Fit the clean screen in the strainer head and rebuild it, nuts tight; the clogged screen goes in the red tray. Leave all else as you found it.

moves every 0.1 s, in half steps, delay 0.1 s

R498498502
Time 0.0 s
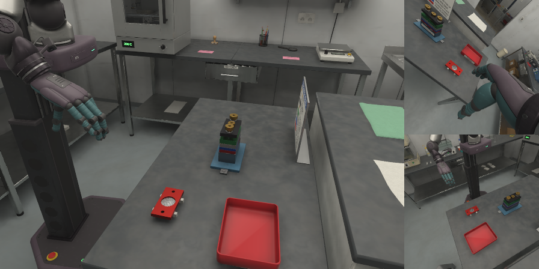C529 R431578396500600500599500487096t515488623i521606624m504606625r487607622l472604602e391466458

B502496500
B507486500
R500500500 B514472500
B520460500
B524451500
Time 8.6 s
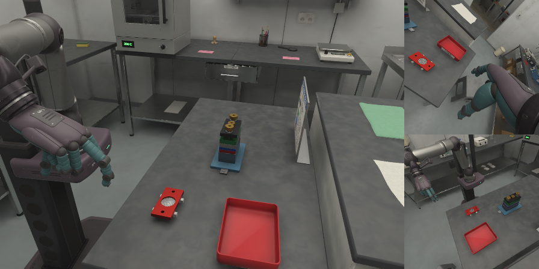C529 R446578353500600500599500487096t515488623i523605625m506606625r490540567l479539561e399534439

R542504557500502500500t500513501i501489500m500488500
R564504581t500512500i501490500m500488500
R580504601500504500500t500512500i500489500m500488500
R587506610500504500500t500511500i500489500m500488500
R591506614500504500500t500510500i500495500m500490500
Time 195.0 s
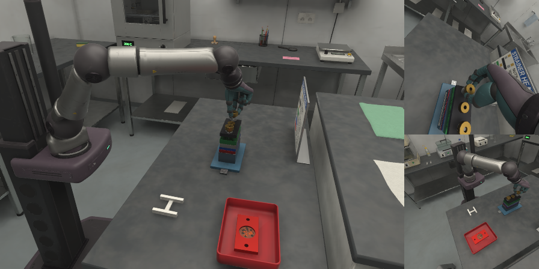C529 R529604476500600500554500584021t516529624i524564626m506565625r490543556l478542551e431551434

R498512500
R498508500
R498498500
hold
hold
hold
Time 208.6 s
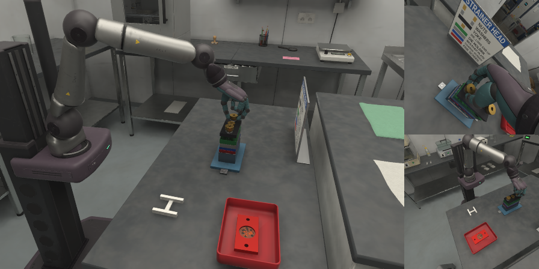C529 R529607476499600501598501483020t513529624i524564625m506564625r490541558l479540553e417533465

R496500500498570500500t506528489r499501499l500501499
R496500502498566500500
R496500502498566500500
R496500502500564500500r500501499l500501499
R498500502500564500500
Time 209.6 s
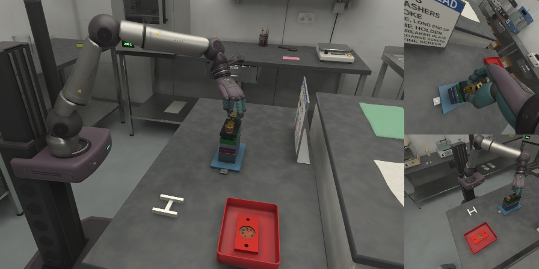C529 R529607476500600500549500413020t513530624i524564625m506564625r490542556l478542551e428539479

R498500502500564500500
R498500500500564502500t508527489i497484494r500501500
R498500500500562502500
R496500502500550500500
hold
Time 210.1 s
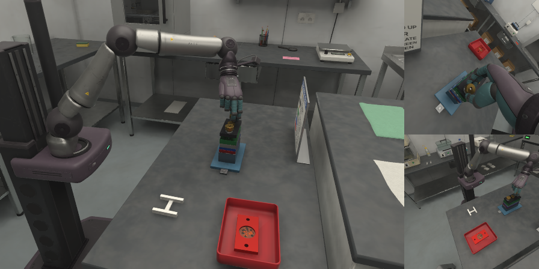C529 R530607476500600500506500400020t514530624i524564625m506564625r490543556l478542551e439547485

hold
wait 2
R498498498500500500500
Rt509527489
hold
hold
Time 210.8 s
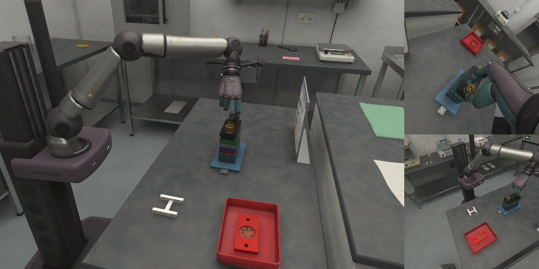C529 R530607476500600499494499400020t513529624i524564625m506564625r490543556l478542551e442550486

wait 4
Rt510528489
Rt506517495i498490497m500490497
Rt501503500i500498500m500498500
Rt500498500i500502500m500502500
Rt500497500i500504500m500503500
Rt501495499i500506499m500505499r500499501l500499501
Rt502495500i499506500m500505500r500500503
Rt502497500i499503500m500506500r500499504l501498505
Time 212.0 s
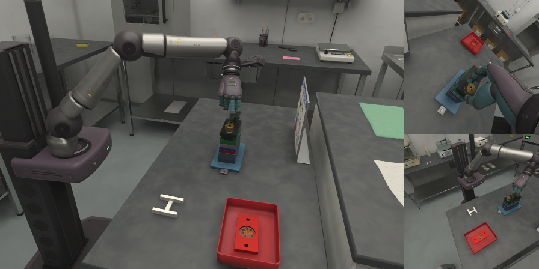C529 R530607476500600499493499400029t513525624i524569625m506568625r490542557l478541551e442550486

Rt501499501l501499504
R496500496500486500500t501499500m500506500r500497504
R497498494502448500500t501499500m500506501r500498504l501498503
R497496494502410500500m501507501l501499503
R497496494502386500500m501508502r500500502l500499502
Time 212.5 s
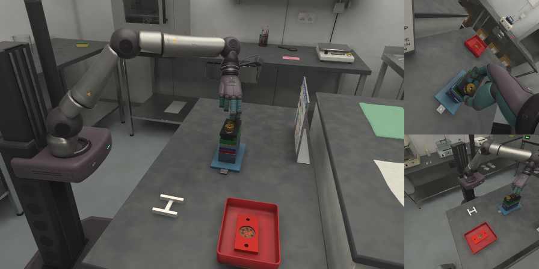C529 R530606476500600500515500401034t515522624i523571625m506570624r490540564l479538557e436545484

R496498496500376500500m501507502r500500502l500500501
R496498498500372500500m500506502l500500501
R496498500500370498500m500498501
R496496500500372498500m500495500l500501501
R498496500500374496500
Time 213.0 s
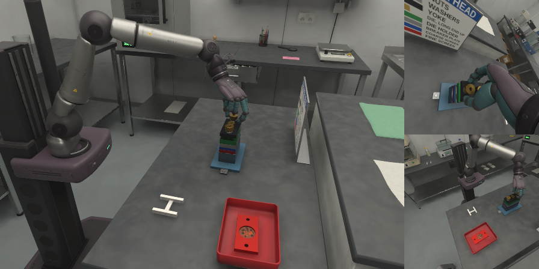C529 R529607476498600500586502448036t515522624i523571625m507575626r490540566l479539559e420534472

R498494498500378496500e476496405
R500494498500386496500i500501500
R500492496502418496500
R500492498502454496500
hold
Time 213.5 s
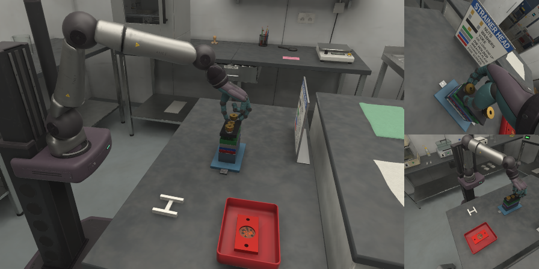C529 R530607475499600499599501514036t515522624i523572625m507572626r490540566l479539559e418535456

hold
hold
hold
R498500498500516500500
R498500498500532500500
R496498498500548500500
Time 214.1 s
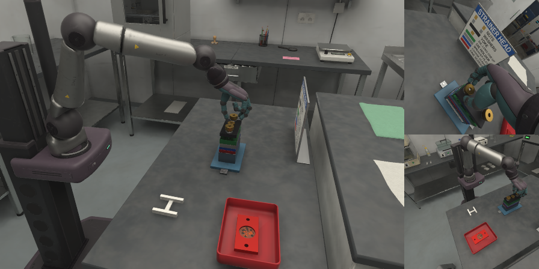C529 R530606475500600500599500513036t515522624i523572625m507572626r490540566l479539559e417534457

R496498498500552500500t500504500i500496500m500494499
R496496498500542498500
R498498498500528498500i500496500m500495500
Rt500503500i500496500m500496500
Ri500496500m500496500
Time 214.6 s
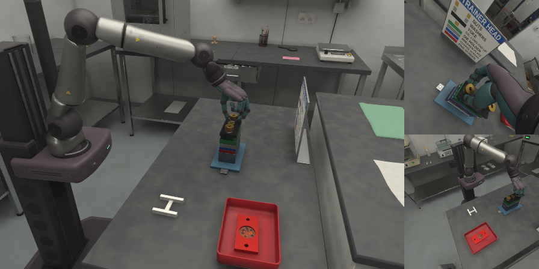C529 R530607475500600500599500484027t515525624i523568625m507566625r490540566l479539559e417533464

R498500500500502500500t500500501i500496500m500495500
R496500500498502500500i501500500m499500500
R494502501500504500500t501511498i499496499m499496498r500501499l500500499
R494502501500510500500t502523493i499490497m499491496r500500497l500500497
R496502502500526500500t503529489i498485495m499486494l501500497
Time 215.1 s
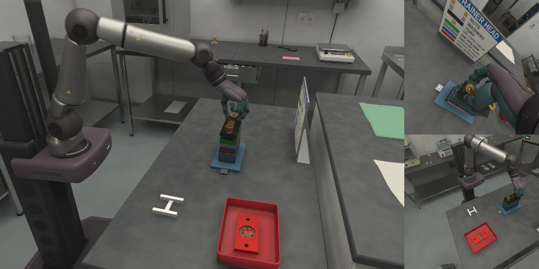C529 R529607475500600500598500481023t515527624i524566625m506564625r490540565l478539559e416533465

R496500502500542500500t503526490r500500497
R498500502500554500500t504527490i497483495m500484494r500500497l501501498
R498500502500560500500r500500497l501500498
R498500500500562500500t507527490m500484493r500500497l500500498
R498500500500562500500t510527490r500500497l500500498
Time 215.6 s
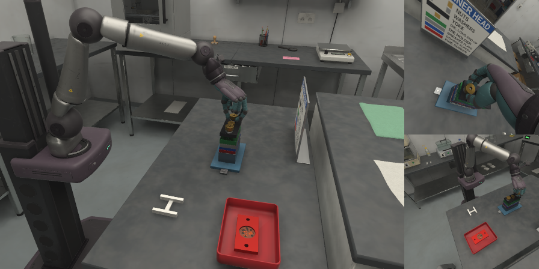C529 R529607476500600500588500452019t509530623i524564625m506564625r491540560l479540555e419534472

R496500500500564502500
R496500500500562502500t513528490r500501498l500501498
R496500500500552502500
R496500500500538500500t514528489
R496500500500528500500t514528489m499483492r499501499l500501499
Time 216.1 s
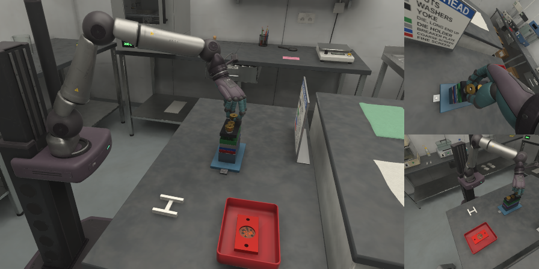C529 R530607476500600500563500422019t510529624i524563625m506564625r491541557l479541552e425537478

R496500500500524500500
R496500500500522502500
R496500500500522502500t513528489m499482492r500502499
R496500500500522502500
R496500498500524500500
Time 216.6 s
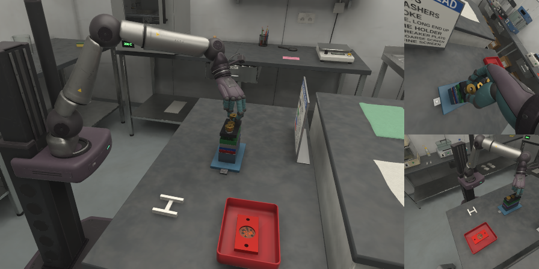C529 R530607476500600500551500414019t511529624i524563625m506565625r490542556l478542551e427539480

R494500497500522500500
R494500497500522500500t514528489
R498498498500500500500
hold
hold
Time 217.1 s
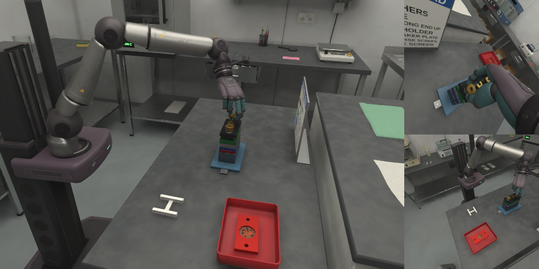C529 R530607476501600499540499409019t512529624i525562625m506565626r490543556l478542551e430540482

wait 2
Rt514527490
Rt507514497i498493498m500491497
Rt499500500i500501500m500501500
Rt500498500i500503500m500502500
Rt501496500i500505500m500504500
